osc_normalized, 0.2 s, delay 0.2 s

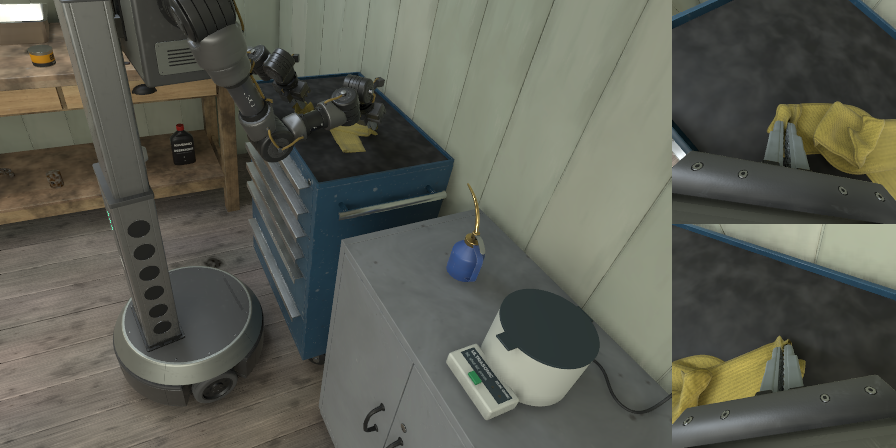R 641 -141 619, 56 24 -79, 48 -87 8, 3. L 485 62 628, 53 26 -81, 44 -90 1, 4. Base. Camera -245 -1199 1343, 46 61 -64, 84 -53 9

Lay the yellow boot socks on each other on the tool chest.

[0.000, 0.000, 0.000, 0.000, 0.000, 0.000, 0.99, 0.091, -0.146, 0.050, 0.013, -0.039, -0.023, 0.90, 0.000, 0.000, 0.000]
